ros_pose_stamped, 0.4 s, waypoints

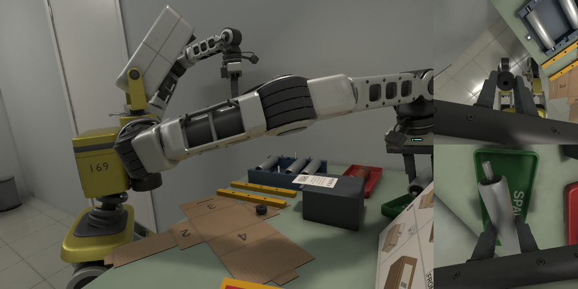R 627 -376 72, 23 -1 -97, -41 91 -10, 30. L 381 111 270, 0 0 -100, -24 -97 0, 26. Base. Camera 80 -738 301, 24 95 -21, 96 -26 -9
right_pose: {position: {x: 0.6269, y: -0.3763, z: 0.0720}, orientation: {x: -0.214, y: 0.970, z: -0.029, w: 0.114}}
right_gripper: {position: 0.0300}
left_pose: {position: {x: 0.3810, y: 0.1108, z: 0.2698}, orientation: {x: -0.993, y: 0.119, z: 0.001, w: 0.001}}
left_gripper: {position: 0.0258}
base: {forward: 0.0000, left: 0.0000, turn_left: 0.000}

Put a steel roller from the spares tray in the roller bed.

right_pose: {position: {x: 0.5946, y: -0.3077, z: 0.1162}, orientation: {x: -0.240, y: 0.964, z: -0.017, w: 0.109}}
right_gripper: {position: 0.0220}
left_pose: {position: {x: 0.3808, y: 0.1108, z: 0.2698}, orientation: {x: -0.993, y: 0.119, z: 0.001, w: 0.001}}
left_gripper: {position: 0.0223}
